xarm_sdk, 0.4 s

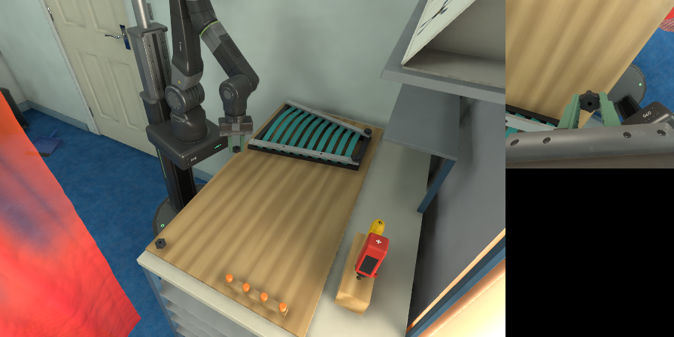R 385 -14 105, 1 -1 -100, -58 -82 0, 28. Base. Camera 1010 -538 745, -53 52 -67, 69 72 1
arm.set_servo_cartesian([384.6, -13.9, 105.4, 179.7, -0.7, -35.1])
arm.set_gripper_position(213)
base.move(0.0, 0.0, 0.0)

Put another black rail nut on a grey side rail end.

arm.set_servo_cartesian([349.2, 78.3, 109.3, 179.7, 0.0, 6.0])
arm.set_gripper_position(3)
base.move(0.0, -0.1, 0.0)
